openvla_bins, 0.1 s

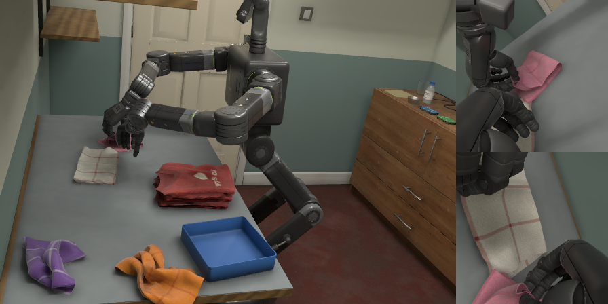R -424 -65 1822, -18 69 70, -81 30 -51, 0, tips 17 42 122, 21 57 125, 4 57 125, -12 53 122, -28 54 110. L -331 -9 1683, -18 86 49, 41 51 -75, 36, tips 15 -21 125, 21 -72 125, 4 -73 125, -12 -73 121, -27 -75 109. Base. Camera 784, 13 -91 -40

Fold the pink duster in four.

127 133 128 125 126 122 0 128 128 128 128 128 128 128 128 128 128 128 128 128 128 128 128 128 128 128 128 128 96 128 128 128 128 128 128 128 128 128 128 128 128 128 128 128 128 128 128
